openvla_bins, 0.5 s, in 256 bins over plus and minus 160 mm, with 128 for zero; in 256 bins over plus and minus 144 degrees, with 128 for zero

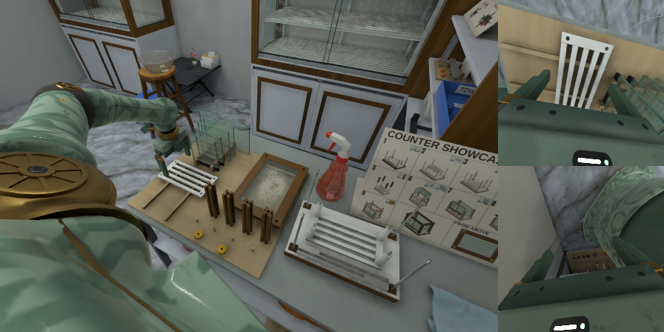R 158 821 418, 1 70 71, -91 -29 30, 110. L -263 -14 823, -1 71 70, 48 -61 63, 110. Base. Camera 1518, 0 -71 -71

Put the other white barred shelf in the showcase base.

128 128 128 128 128 128 255 129 146 146 128 128 128 254 128 128 128
